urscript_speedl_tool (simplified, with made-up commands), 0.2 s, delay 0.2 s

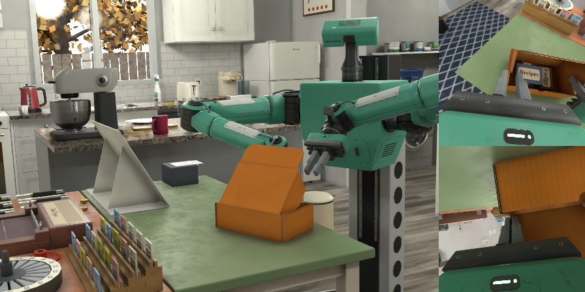R 49 366 1552, -59 44 -68, 76 1 -65, 2. L 243 294 1454, -52 61 -60, -76 0 65, 17. Base. Camera 457, -1 15 99, 100 4 0

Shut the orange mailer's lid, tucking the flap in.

right: speedl(in_tool([0.000, 0.002, -0.001, 0.00, 0.00, 0.00]), a=5)
right: rq_move(244)
left: speedl(in_tool([0.104, -0.037, 0.013, -0.44, -0.48, 0.96]), a=5)
left: rq_move(215)
set_base([0.000, 0.000, 0.00])
